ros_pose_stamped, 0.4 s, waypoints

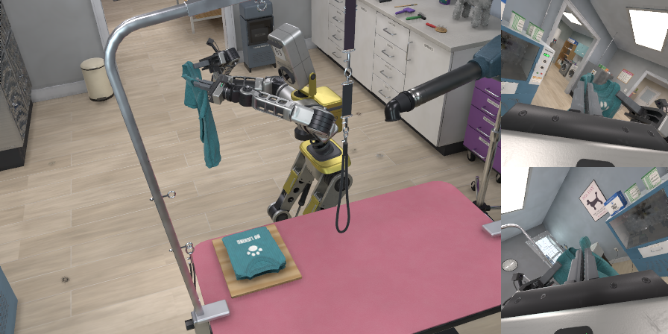R 482 -75 1391, 89 43 14, 45 -79 -42, 4. L 513 73 1386, 69 -71 14, -71 -63 31, 4. Base. Camera 887 1795 2189, -25 -78 -57, -93 36 -8
right_pose: {position: {x: 0.4821, y: -0.0755, z: 1.3910}, orientation: {x: -0.656, y: -0.005, z: -0.682, w: 0.325}}
right_gripper: {position: 0.0037}
left_pose: {position: {x: 0.5129, y: 0.0728, z: 1.3860}, orientation: {x: 0.637, y: -0.156, z: 0.642, w: 0.398}}
left_gripper: {position: 0.0041}
base: {forward: 0.0000, left: 0.0000, turn_left: 0.000}

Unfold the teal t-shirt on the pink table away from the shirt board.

right_pose: {position: {x: 0.4814, y: -0.0748, z: 1.3910}, orientation: {x: -0.656, y: -0.008, z: -0.680, w: 0.328}}
right_gripper: {position: 0.0000}
left_pose: {position: {x: 0.5121, y: 0.0741, z: 1.3855}, orientation: {x: 0.637, y: -0.156, z: 0.642, w: 0.398}}
left_gripper: {position: 0.0053}
base: {forward: -0.0007, left: 0.0000, turn_left: 0.196}
